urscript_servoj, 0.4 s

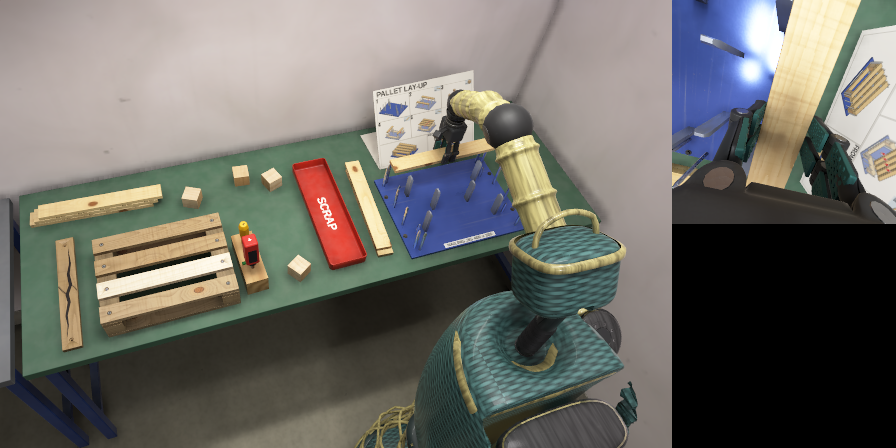R joints 122 -6 -20 75 25 -51 67, 898 -322 159, -1 -1 -100, 100 1 -1, 54. Torso joints 724. Base. Camera -227 582 1568, 53 -24 -81, -32 -94 7
servoj([2.1268, -0.0968, -0.3411, 1.3177, 0.4314, -0.8957, 1.1705])
rq_move(131)
set_torso([0.724])
set_base([0.000, 0.000, 0.0000])

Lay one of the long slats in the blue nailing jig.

servoj([2.0950, -0.0933, -0.3344, 1.3201, 0.4393, -0.8607, 1.1740])
rq_move(159)
